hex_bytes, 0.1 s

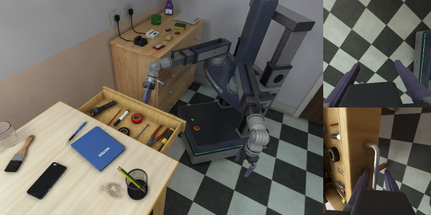R -71 846 925, -22 78 -58, 39 62 68, 32. L 441 898 532, 0 100 0, -24 0 97, 80. Camera 1523, 3 69 73, 100 -4 0

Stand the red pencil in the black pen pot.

7FC7E37E28008008009A47FB8057D9800800800000
